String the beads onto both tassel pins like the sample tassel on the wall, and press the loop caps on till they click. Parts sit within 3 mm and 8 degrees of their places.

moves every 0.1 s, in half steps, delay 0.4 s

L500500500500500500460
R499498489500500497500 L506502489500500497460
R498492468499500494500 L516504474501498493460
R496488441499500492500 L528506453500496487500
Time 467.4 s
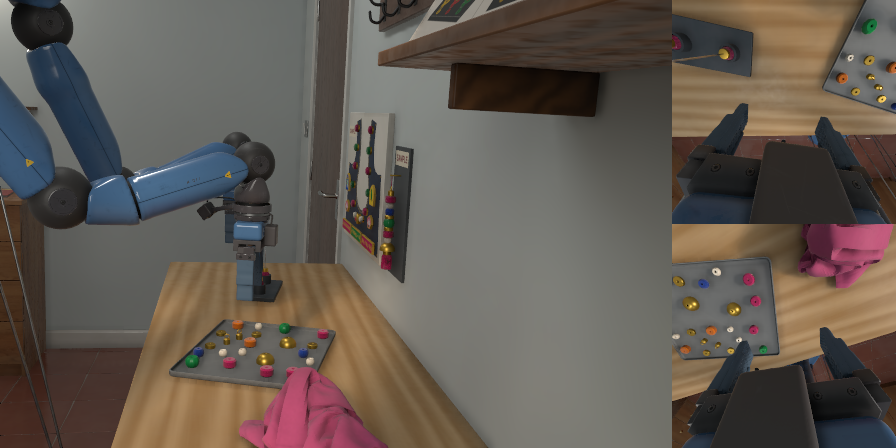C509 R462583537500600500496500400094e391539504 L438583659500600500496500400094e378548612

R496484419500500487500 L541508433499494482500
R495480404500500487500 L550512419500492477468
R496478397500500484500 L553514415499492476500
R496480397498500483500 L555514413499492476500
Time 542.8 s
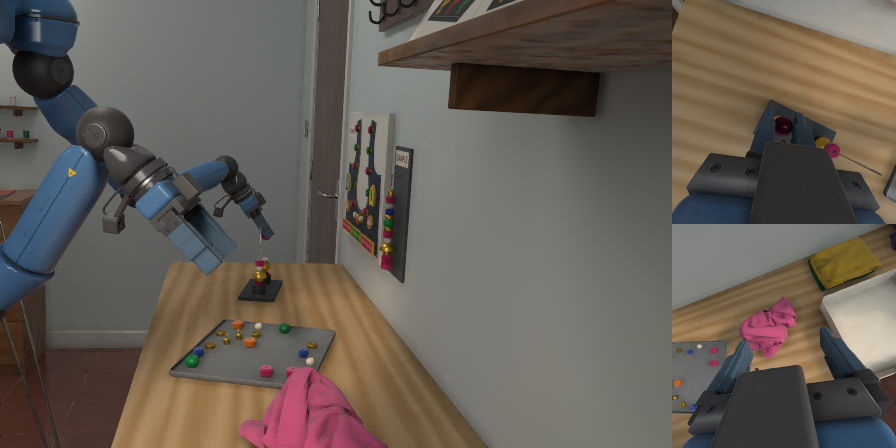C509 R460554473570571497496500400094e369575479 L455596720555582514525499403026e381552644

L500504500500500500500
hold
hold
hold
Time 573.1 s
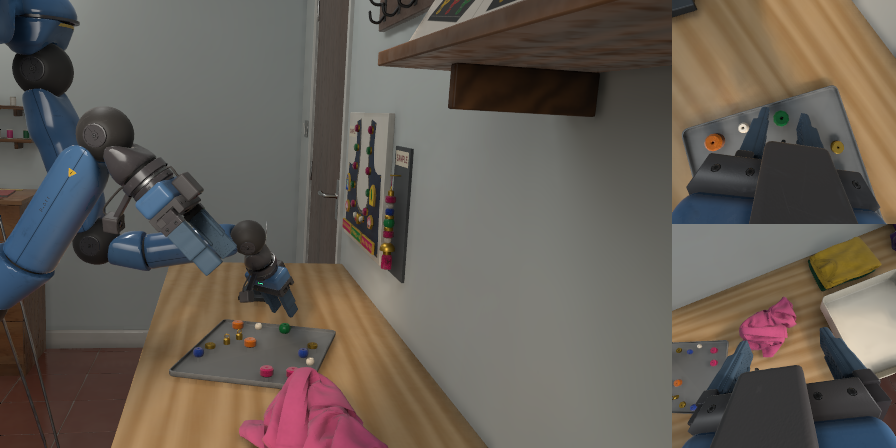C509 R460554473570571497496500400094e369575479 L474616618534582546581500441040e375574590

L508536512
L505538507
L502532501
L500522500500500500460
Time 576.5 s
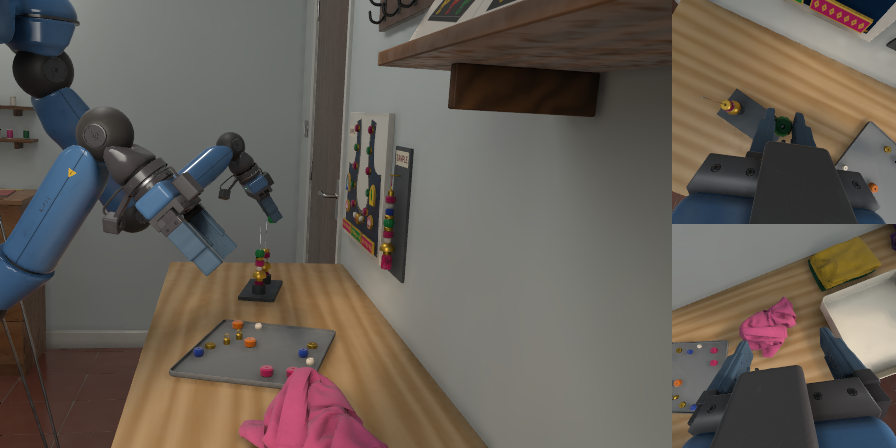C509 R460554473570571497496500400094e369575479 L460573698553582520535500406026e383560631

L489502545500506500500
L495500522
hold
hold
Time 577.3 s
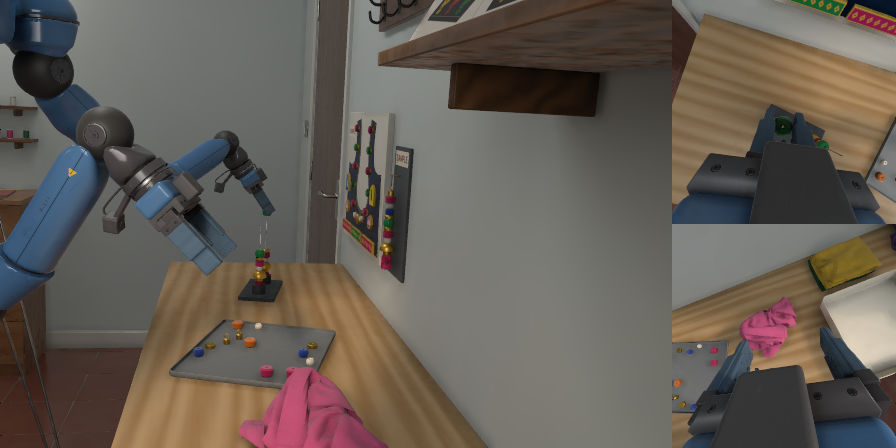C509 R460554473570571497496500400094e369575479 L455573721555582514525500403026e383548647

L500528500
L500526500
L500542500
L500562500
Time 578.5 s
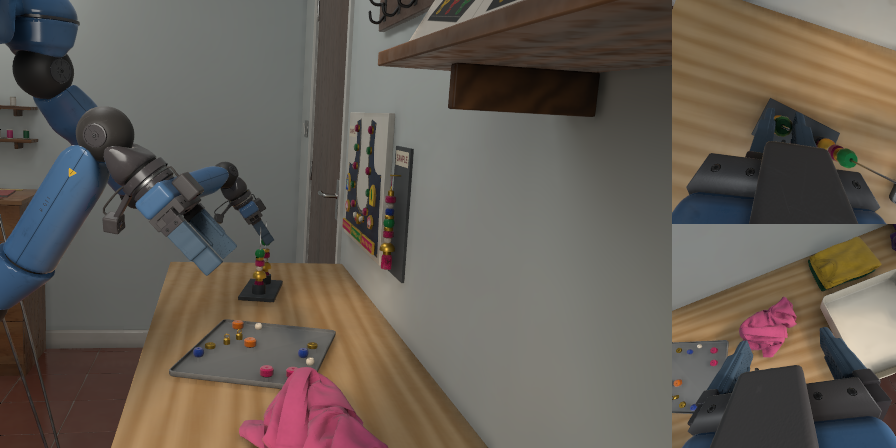C509 R460554473570571497496500400094e369575479 L455598720555582514525500403026e381552644

hold
hold
hold
L481500495
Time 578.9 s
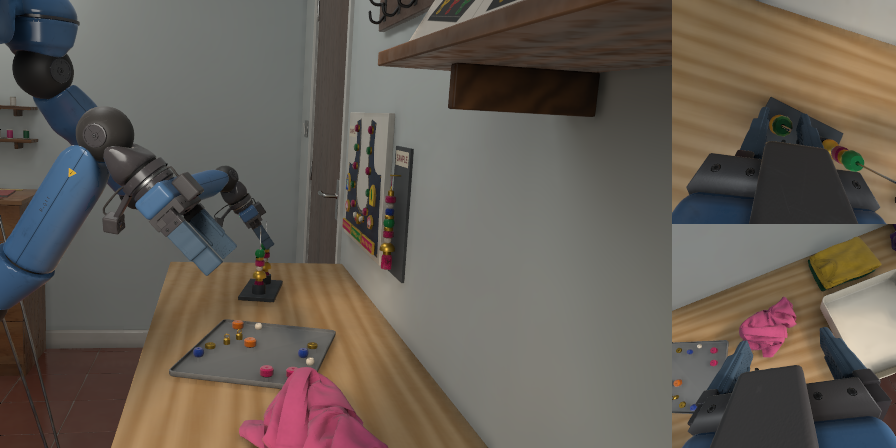C509 R460554473570571497496500400094e369575479 L455598720555582514525500403040e381552643

L456500488
L432500473
L420500459500500497495
L434506432
L459510408
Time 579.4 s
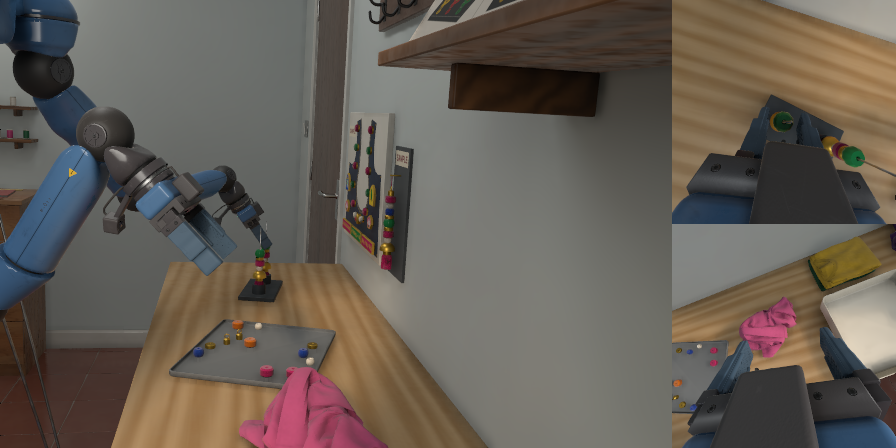C509 R460554473570571497496500400094e369575479 L451599719555582514525500403040e379555641

L480512394
L492512388499502502500
L503512387
L512514389
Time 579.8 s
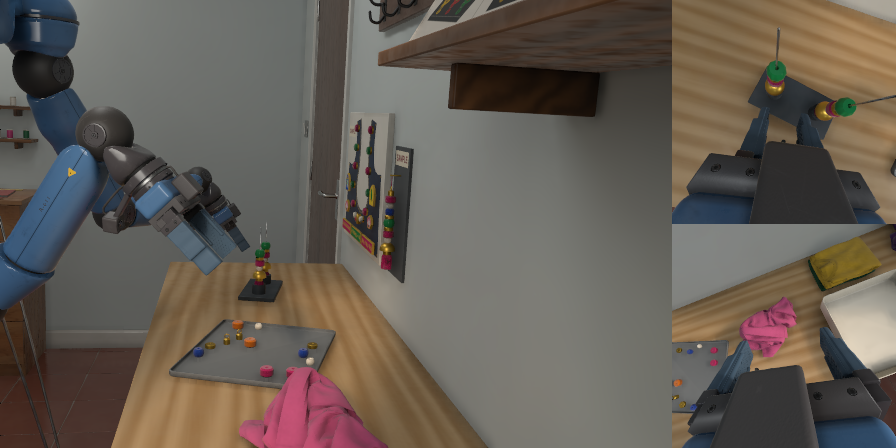C509 R460554473570571497496500400094e369575479 L436600702556582515525500403035e368567627

L524514394
L537514399500502500500
L549516404500504500500
L560516407498504499500
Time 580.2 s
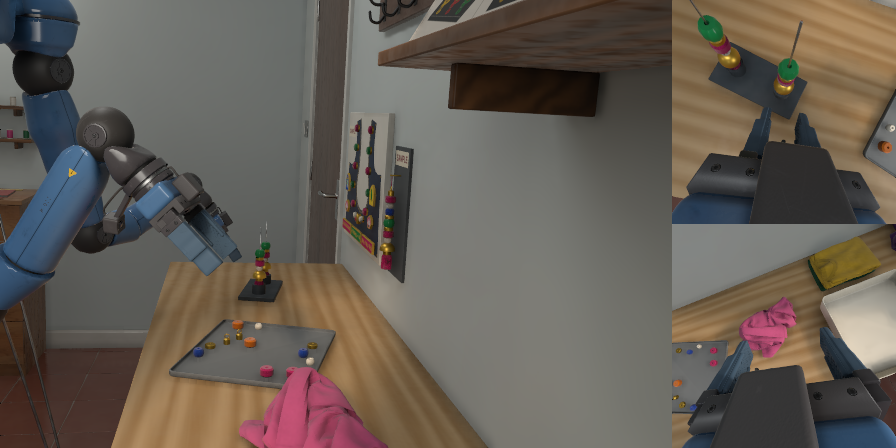C509 R460554473570571497496500400094e369575479 L437603678555582514525500403035e362575608

L563516409498504499500
L561514411500504500500
L560514410500504500500
L560516410498504499500
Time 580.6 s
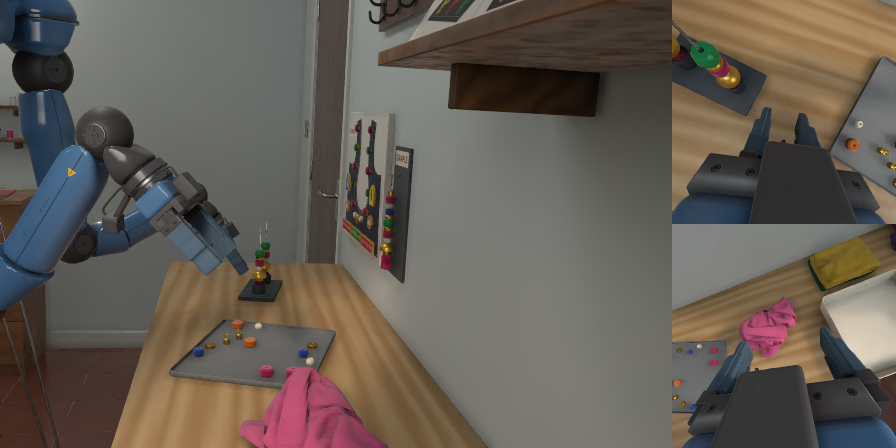C509 R460554473570571497496500400094e369575479 L447606659555582513523500403035e358577598

L561516411498504499500
L563514412500504500500
L561514411500504500500
L561514411498504499500
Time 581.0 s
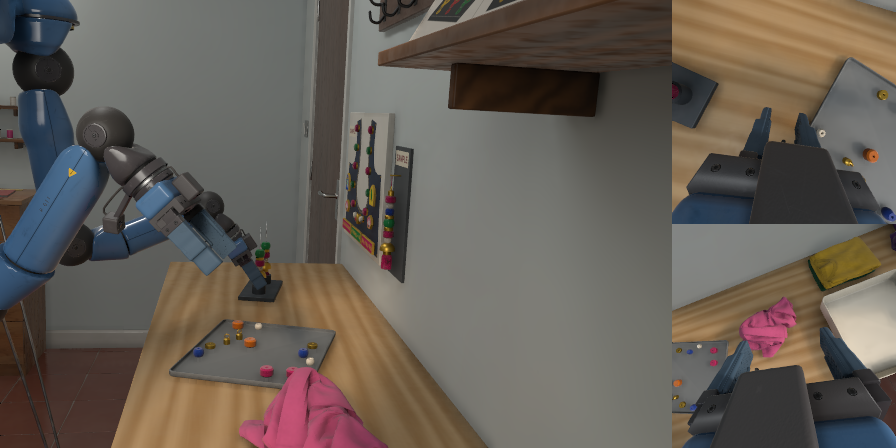C509 R460554473570571497496500400094e369575479 L462610637556582512520500402035e359577595

L561514411498504499500
L561514411500504500500
L559514414500504500500
L554512420
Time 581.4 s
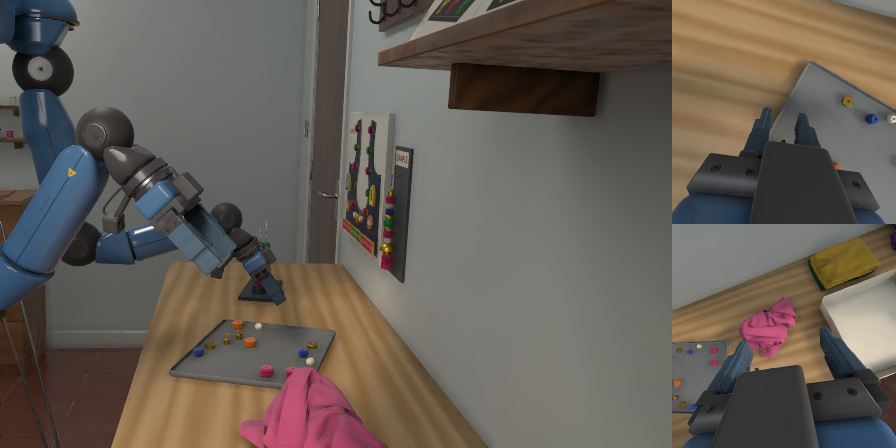C509 R460554473570571497496500400094e369575479 L474612620556582510518500402035e365576594

L542508439498502499500
L527504460
L512502482500502500500
hold
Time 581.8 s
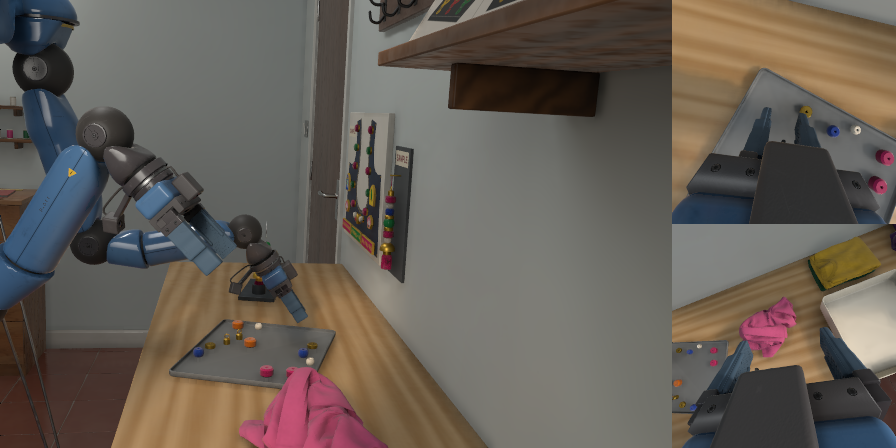C509 R460554473570571497496500400094e369575479 L488616601556582509516500401035e375574591

hold
hold
hold
L508512499
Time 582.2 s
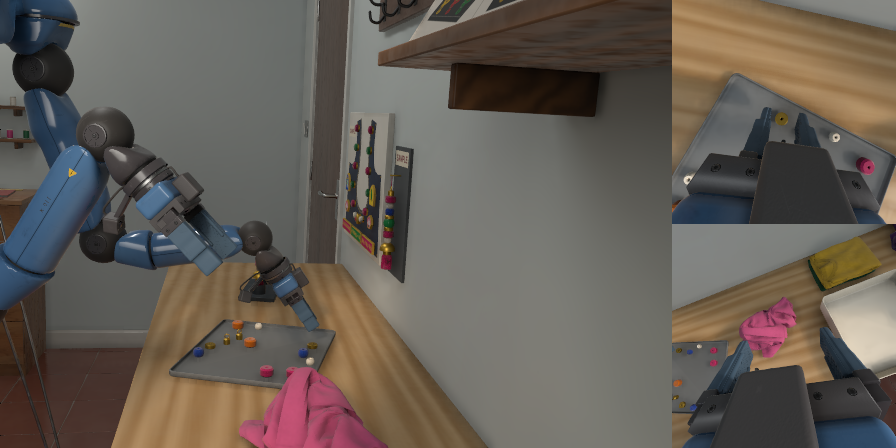C509 R460554473570571497496500400094e369575479 L491617596556582509515500401035e378573589

L517526501
L514534501
L507538501
L503534500
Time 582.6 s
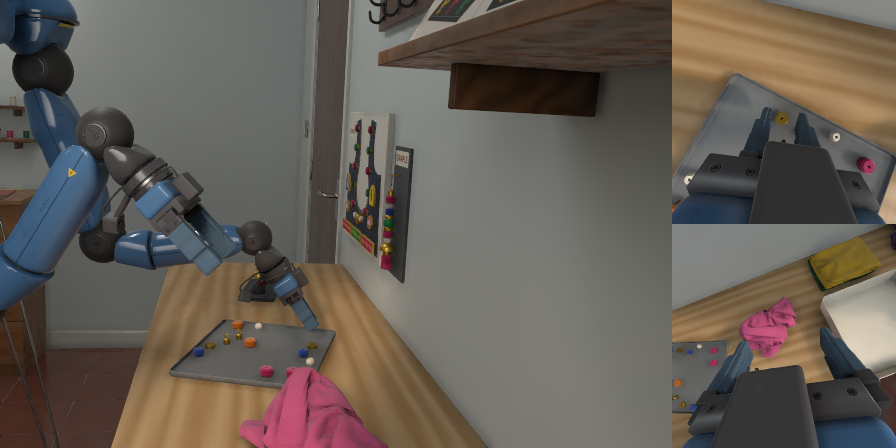C509 R460554473570571497496500400094e369575479 L492618596556582508515500401035e379573590

L500522500500500500465
L497510500
L500504500
hold
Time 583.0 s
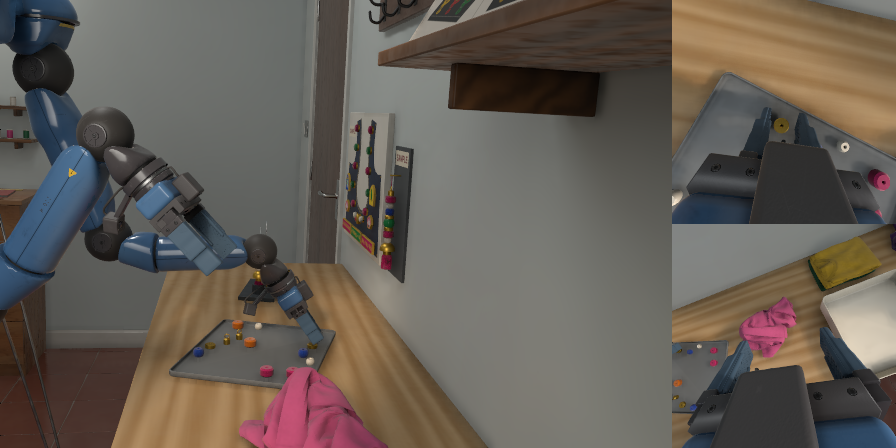C509 R460554473570571497496500400094e369575479 L494625596556582508515500401035e381572590

L500500500
hold
hold
hold
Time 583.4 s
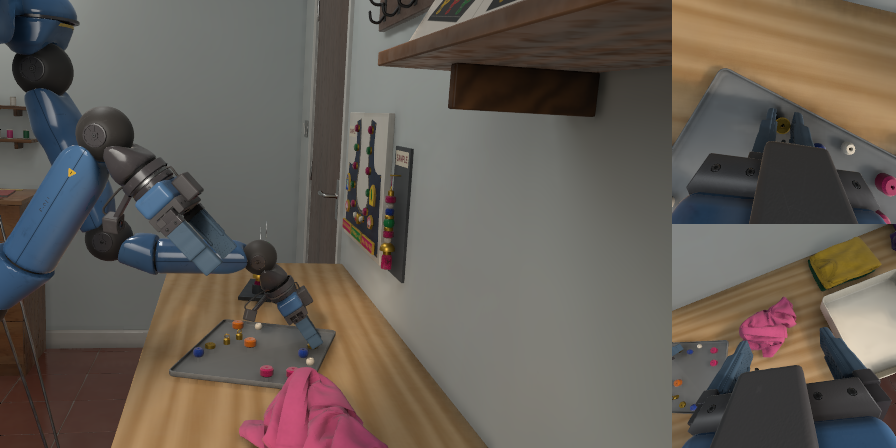C509 R460554473570571497496500400094e369575479 L494627596556582508515500401021e381572590

hold
L500480500
L497458503
L492438519
L484430539500498500500
L473438563
L465450582500498500500
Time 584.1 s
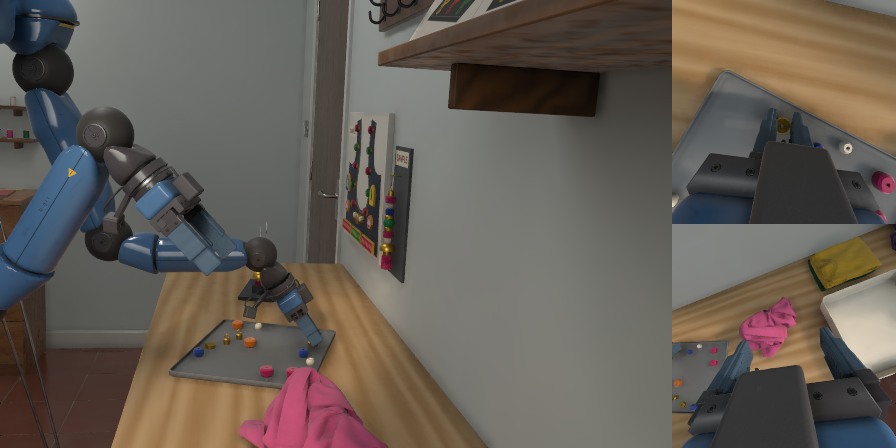C509 R460554473570571497496500400094e369575479 L494621596556582508515500401021e381572590

L464454589500496500500
L464456589
L464456589500496500500
L464456589
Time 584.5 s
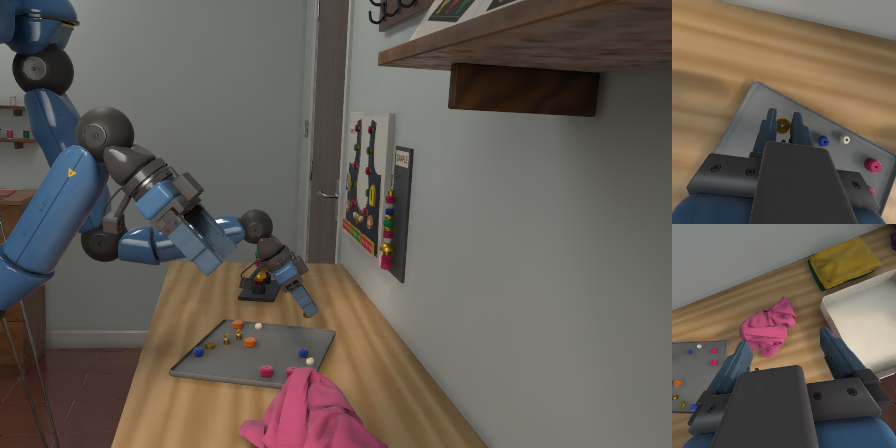C509 R460554473570571497496500400094e369575479 L488609609556582509516500401021e377573593

L464456589502496501500
L464454589
L464454589500496500500
L464456589500496500500
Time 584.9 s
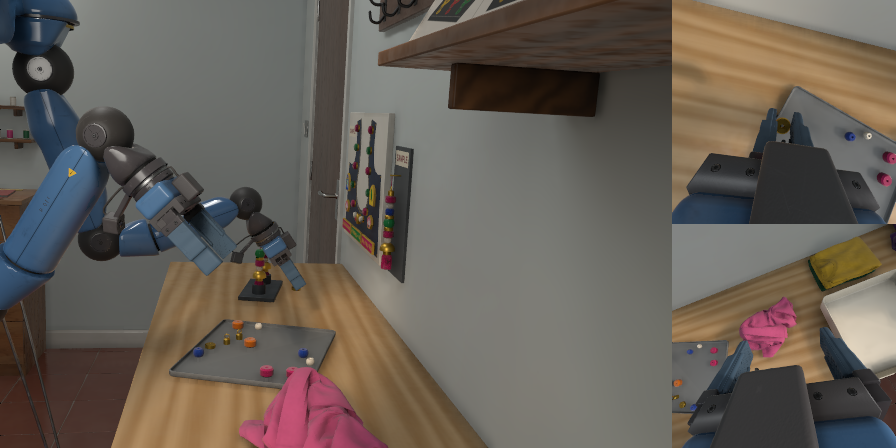C509 R460554473570571497496500400094e369575479 L480599628556582510518500402021e375574598

L463456588
L461456590500496500500
L464456589500496500500
L464456589500496500500
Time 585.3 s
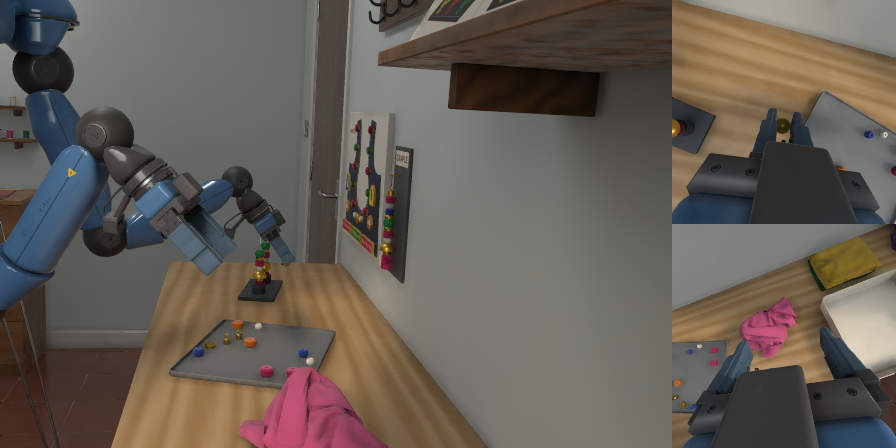C509 R460554473570571497496500400094e369575479 L472590648556582512521500402021e376572605

L463458591
L463462591502498501500
L463472588502498501500
L465486582500498500500
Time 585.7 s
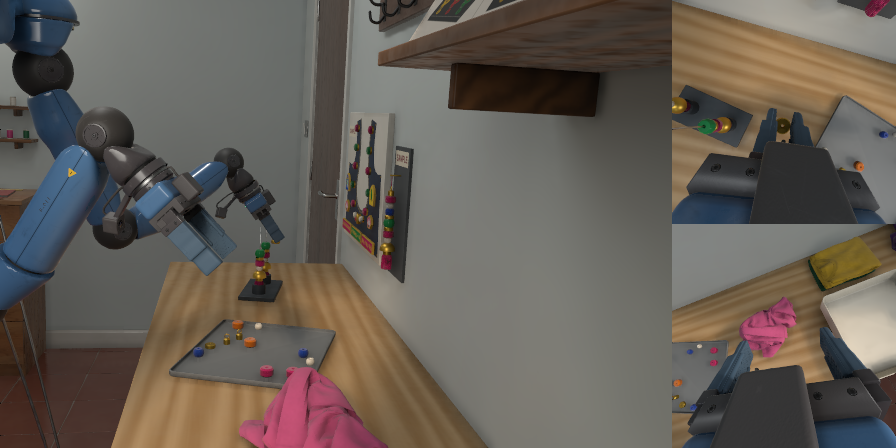C509 R460554473570571497496500400094e369575479 L463579670556582513523500403021e378569614

L473496566500498500500
L482500545
L491500521
hold
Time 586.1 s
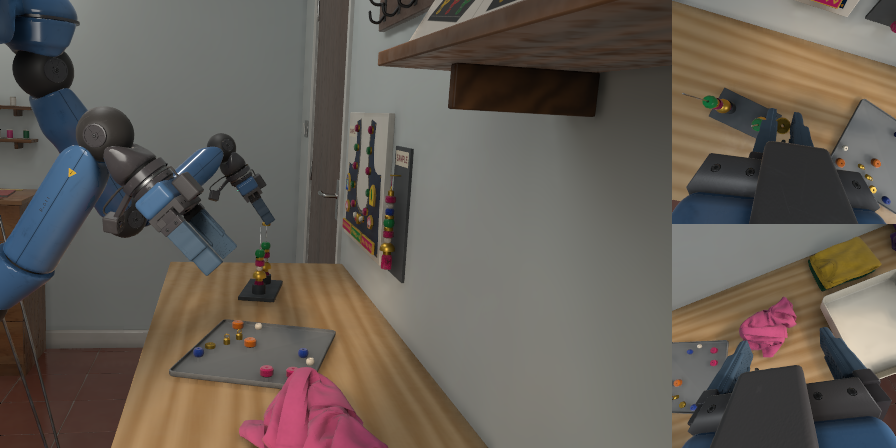C509 R460554473570571497496500400094e369575479 L455574689555582514524500403021e379565626

hold
hold
hold
L500510500
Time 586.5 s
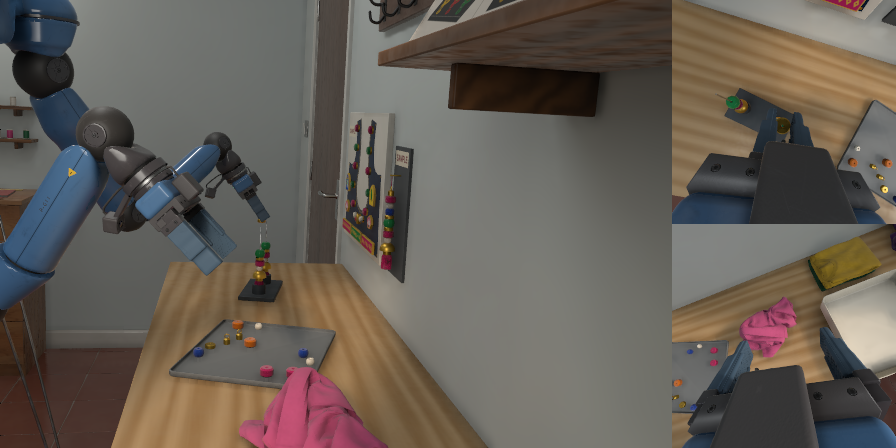C509 R460554473570571497496500400094e369575479 L454574693555582514524500403021e379563629

L498520499
L498522499
L500522500
L500532500
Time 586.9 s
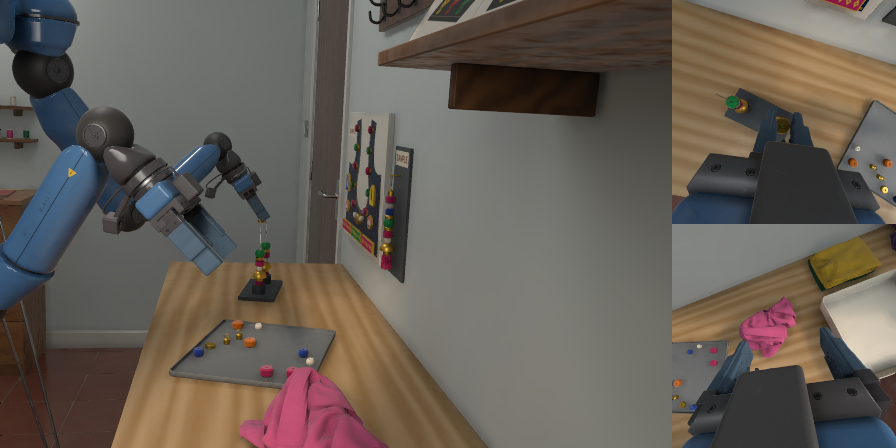C509 R460554473570571497496500400094e369575479 L454575693555582514525500403021e379563628

L500546500
L499554502
L499554502
L498540499
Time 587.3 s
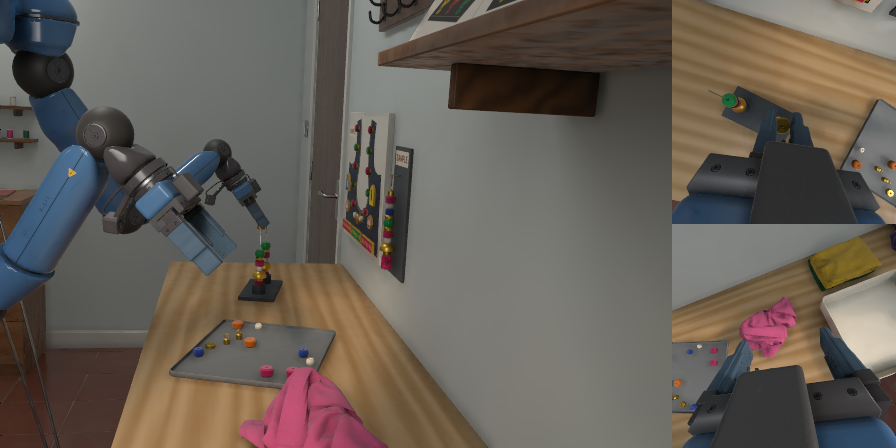C509 R460554473570571497496500400094e369575479 L454582693555582514524500403021e377565627

L498526499500500500514
L500512500
hold
hold
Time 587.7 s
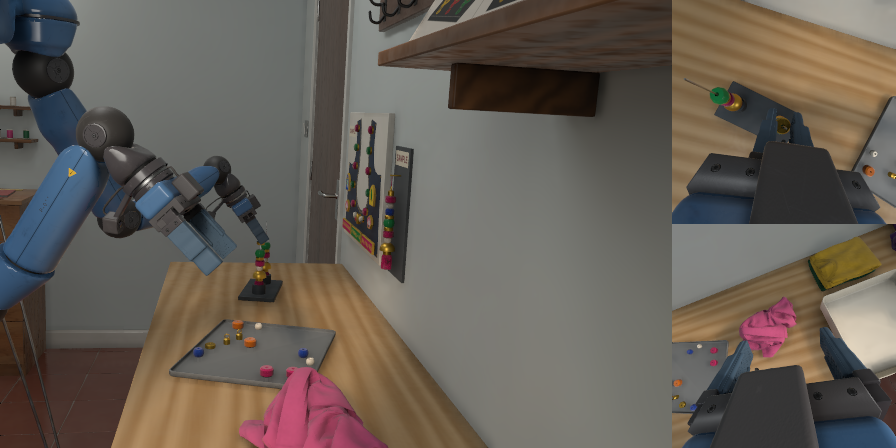C509 R460554473570571497496500400094e369575479 L454592693555582514525500403021e375567624

hold
hold
hold
hold
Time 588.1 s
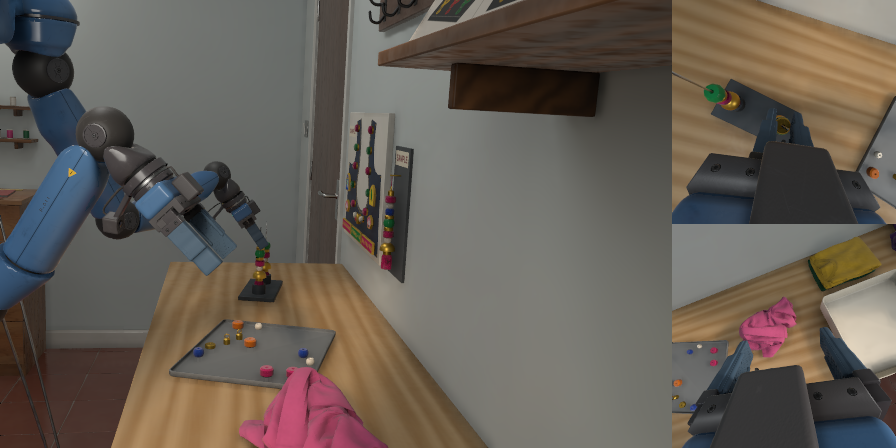C509 R460554473570571497496500400094e369575479 L454593693555582514524500403033e375567624

L479500494
L454500486
L428502475
L415502459
L425510434
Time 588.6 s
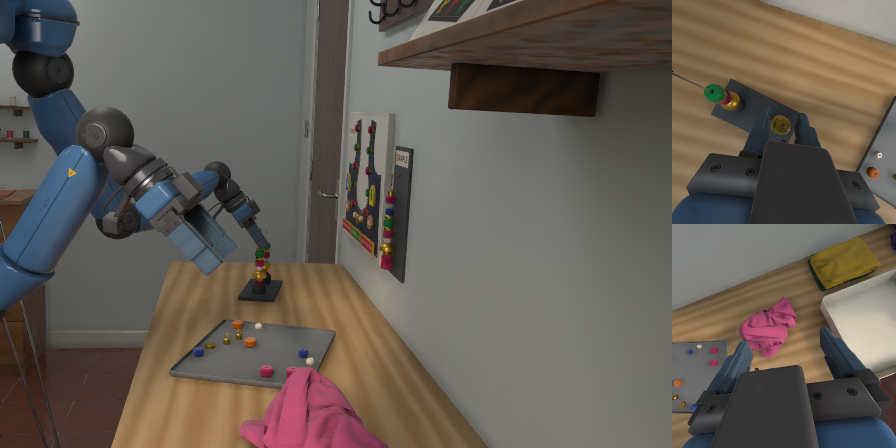C509 R460554473570571497496500400094e369575479 L452593693555582514524500403035e374568623

L446518411500504500500
L476522396
L495524391500504500500
L504526390500504500500
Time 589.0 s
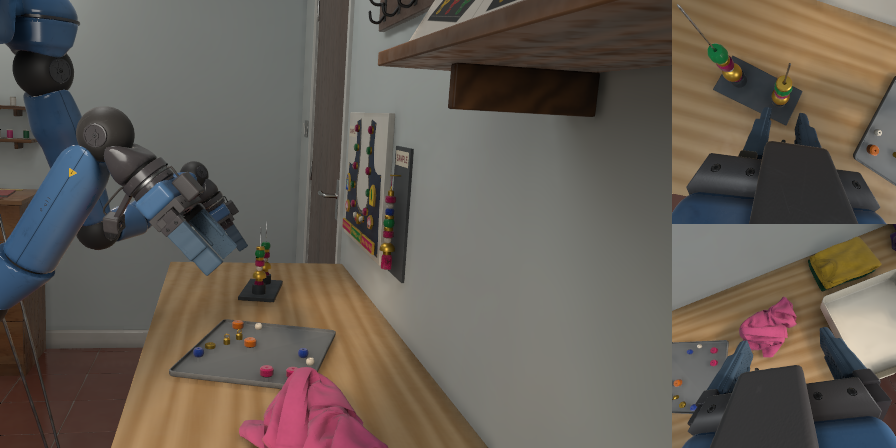C509 R460554473570571497496500400094e369575479 L434595681555582514524500403035e363574612

L504526390498506499500
L504526390
L504526390499504502500
L504526390499506502500
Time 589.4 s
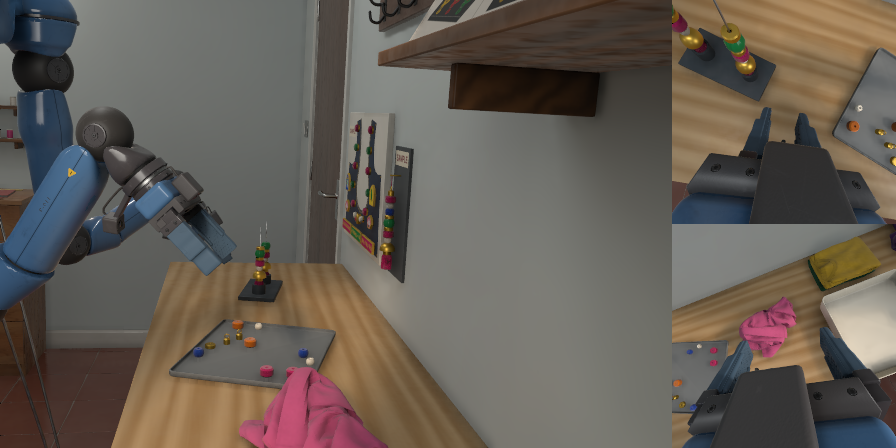C509 R460554473570571497496500400094e369575479 L433600660556582513522501402035e353578594

L504524390500506500500
L504524390498504499500
L504526390498504499500
L502526392498506499500
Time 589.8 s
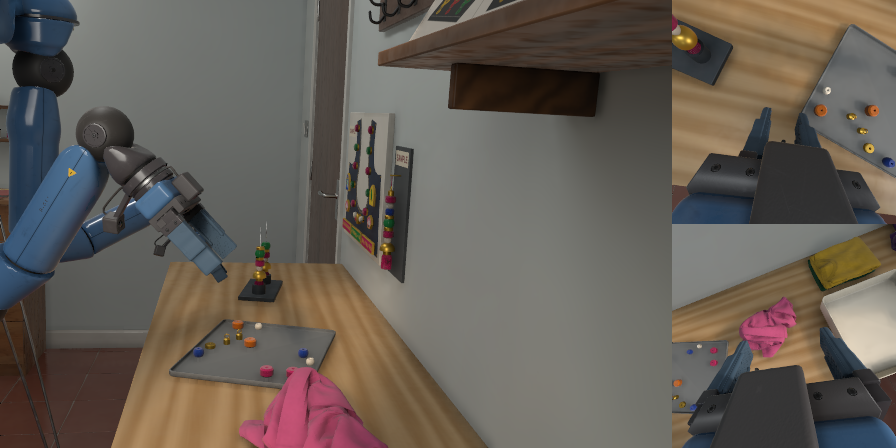C509 R460554473570571497496500400094e369575479 L434605636556582511518500402035e340577582

L504524393500506500500
L504524396500504500500
L505524401498504499500
L503518423498504499500
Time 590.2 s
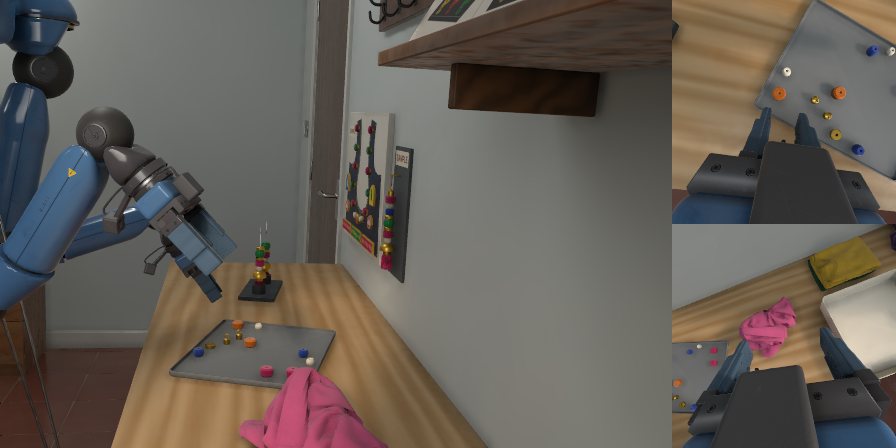C509 R460554473570571497496500400094e369575479 L435612609556582509515500401035e327575582

L503512448
L503506474
hold
L500500500
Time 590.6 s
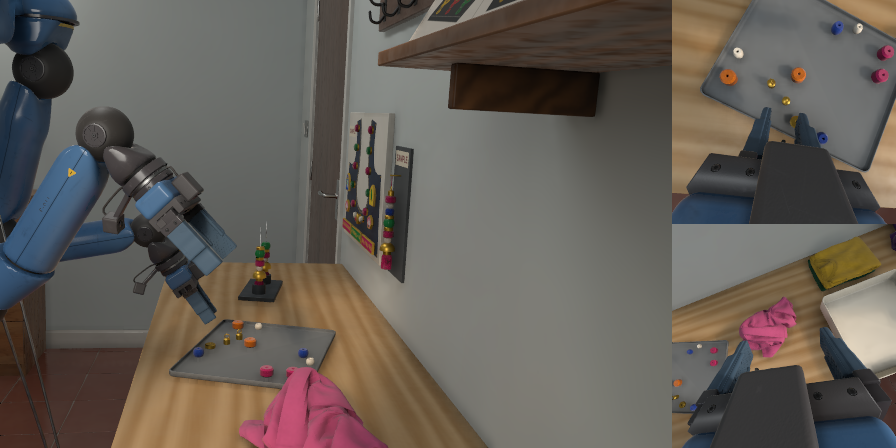C509 R460554473570571497496500400094e369575479 L435616590557582508512501401035e322574590

hold
L502502501
L510512500
L517524501
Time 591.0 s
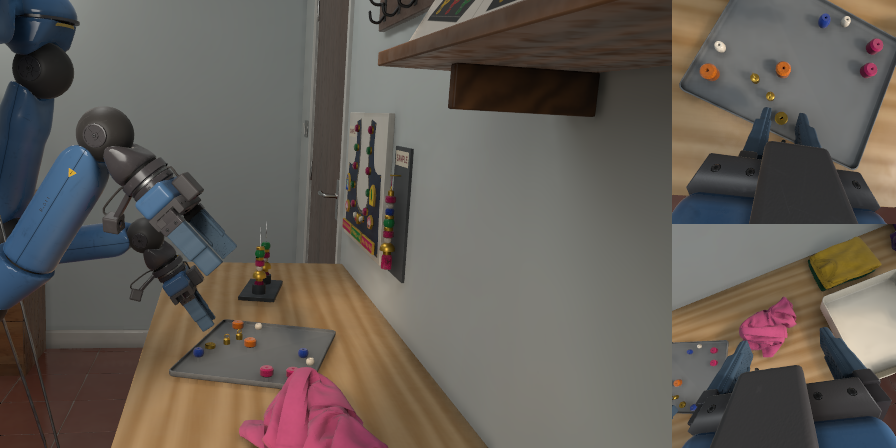C509 R460554473570571497496500400094e369575479 L436616588557582507512500401035e323574592

L514534501
L507538501
L502532501
L500522500500500500465
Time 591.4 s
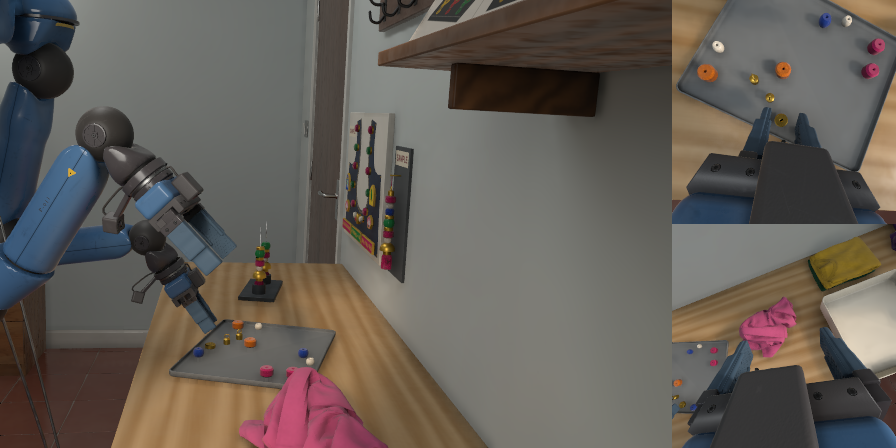C509 R460554473570571497496500400094e369575479 L438619588557582507512500401035e325575591

L500512500
hold
hold
L500500500
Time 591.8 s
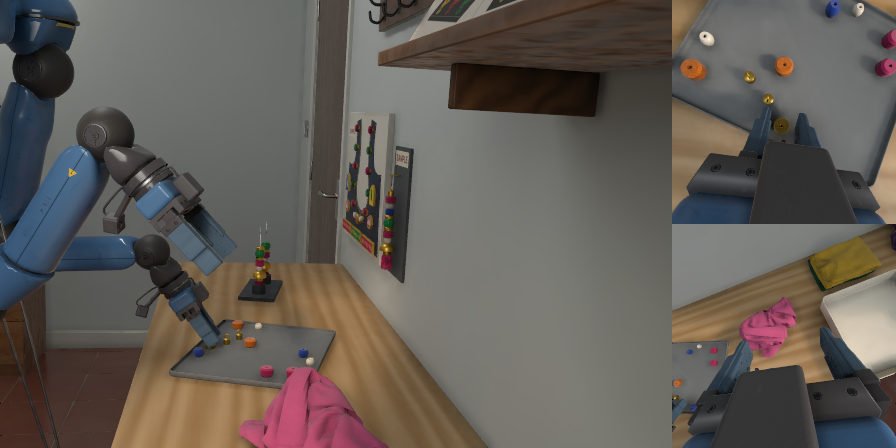C509 R460554473570571497496500400094e369575479 L439627588557582507512500401034e326575591

hold
hold
hold
hold
L500480500
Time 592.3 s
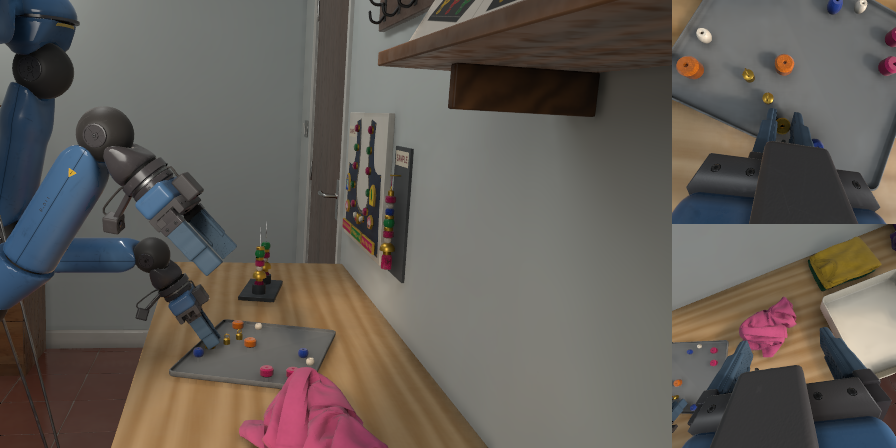C509 R460554473570571497496500400094e369575479 L439627588557582507512500401021e326575591

L499456504
L502438522
L506430546
L509436572500498500500
L511448591500496500500
L513454598500496500500
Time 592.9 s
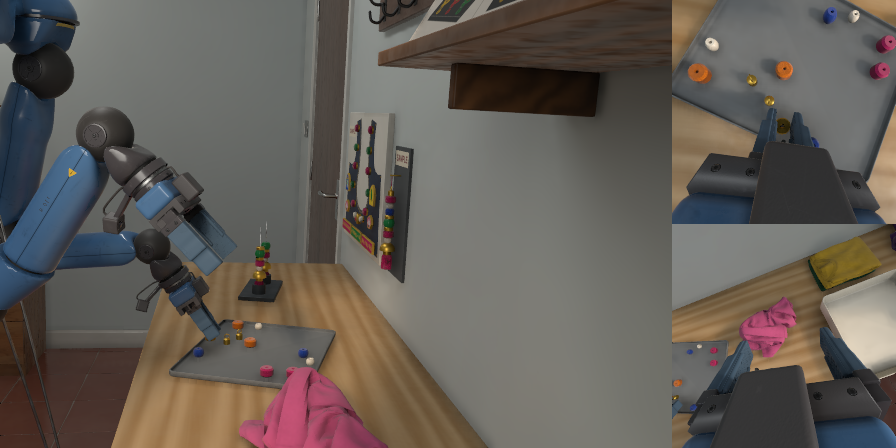C509 R460554473570571497496500400094e369575479 L439617592557582507512500401021e326575590

L513454598502496501500
L513454598502496501500
L512454600500496500500
L512456600500496500500
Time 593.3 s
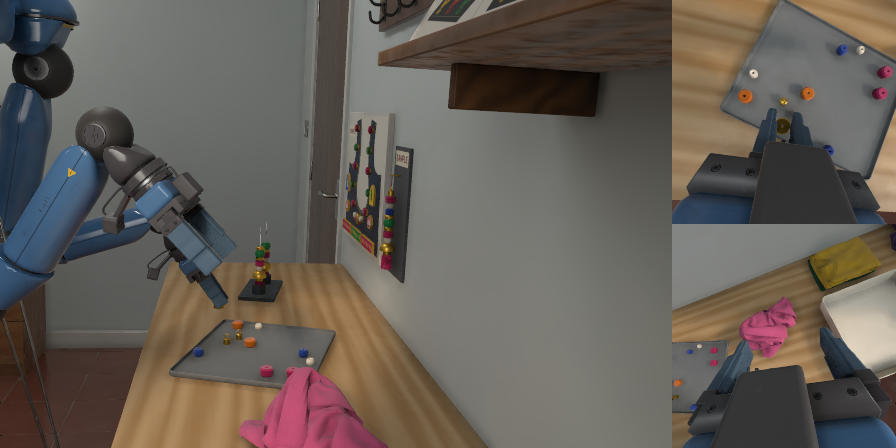C509 R460554473570571497496500400094e369575479 L441606608557582507513499401021e332576585

L512454600502496501500
L513454598502496501500
L513454598500496500500
L512454600501496498500
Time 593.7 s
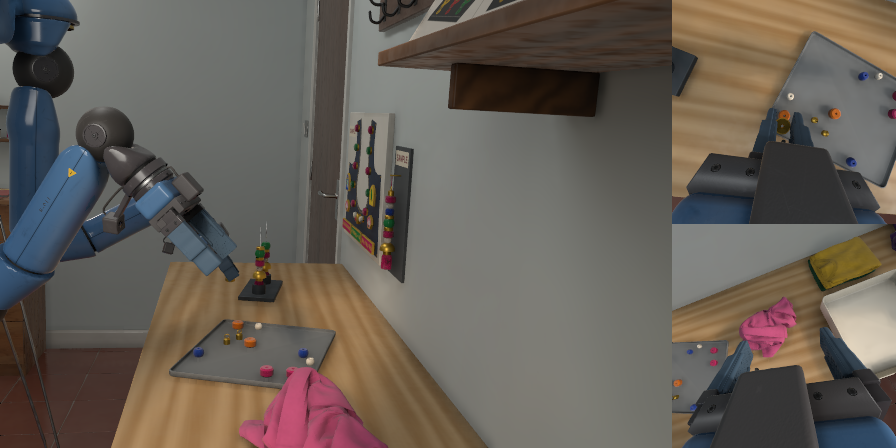C509 R460554473570571497496500400094e369575479 L444596630557582509516499401021e347578588

L511454598501496498500
L512454597500496500500
L513454598502496501500
L512460600502496501500
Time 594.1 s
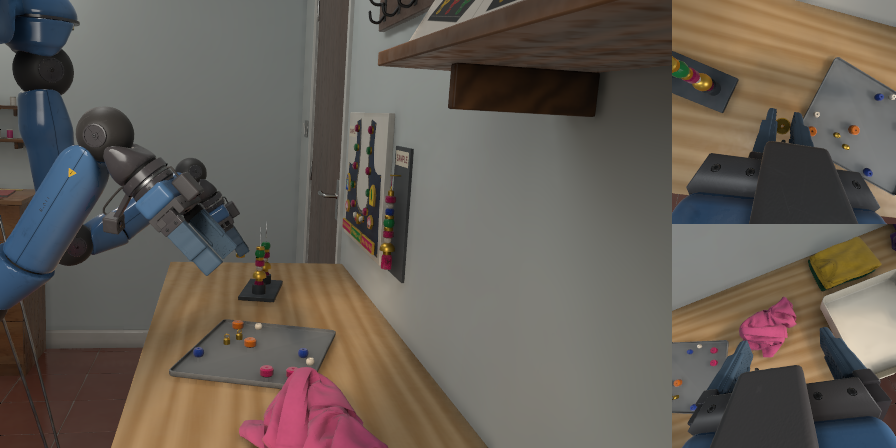C509 R460554473570571497496500400094e369575479 L447586652556582510518500402021e361576600

L513466602500496500500
L513474605
L513484605501496498500
L513494605
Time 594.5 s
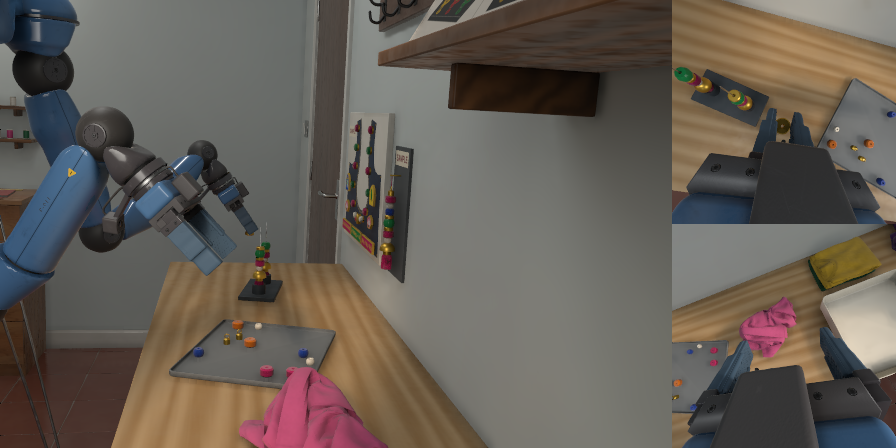C509 R460554473570571497496500400094e369575479 L450576677556582512521500402021e372571616

L512500607
L513504605502496501500
L513504595
L509502572
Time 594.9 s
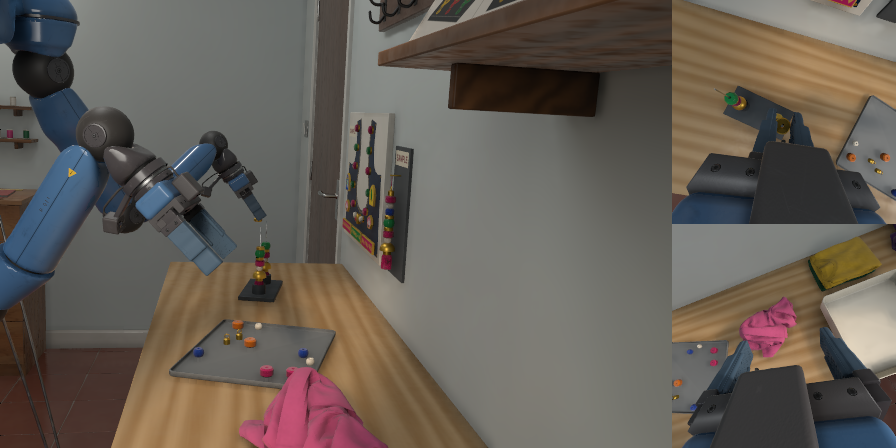C509 R460554473570571497496500400094e369575479 L453573700556582513523499403021e379562632

L505502548
L502502522
hold
hold
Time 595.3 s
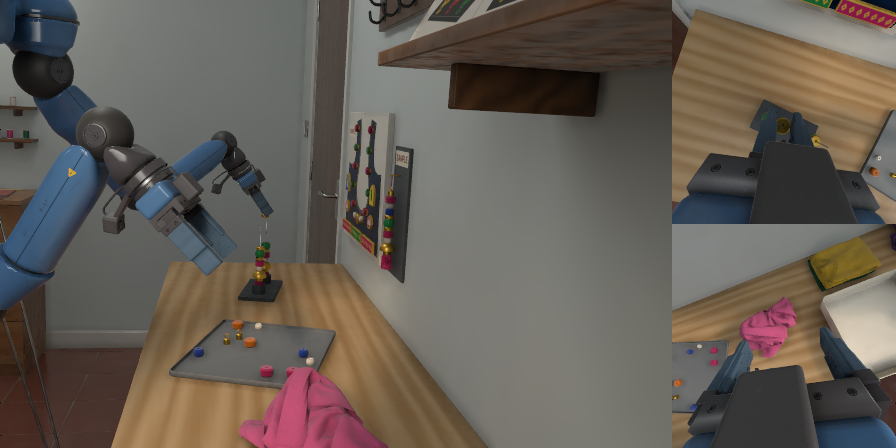C509 R460554473570571497496500400094e369575479 L455574719555582514524500403021e383550645

hold
hold
L500510500
L498518499
